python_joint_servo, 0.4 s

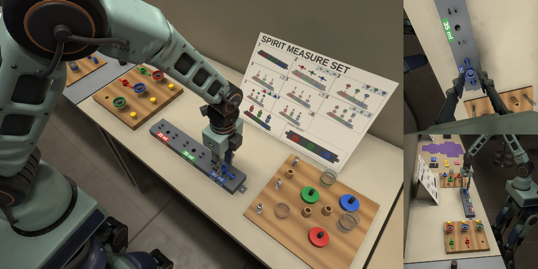R joints 51 36 20 113 -22 34 -98, 401 -253 920, 0 -1 -100, 99 -14 0, 37. Torso joints 422. Base. Camera 49 -462 1587, 49 38 -78, 55 -83 -6
arm.servo_j([0.886, 0.624, 0.354, 1.978, -0.378, 0.598, -1.707])
arm.gripper.move(0.037)
torso.move(0.422)
base.move(0.000, 0.000, 0.000)

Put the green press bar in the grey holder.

arm.servo_j([0.786, 0.550, 0.389, 1.994, -0.340, 0.656, -1.605])
arm.gripper.move(0.040)
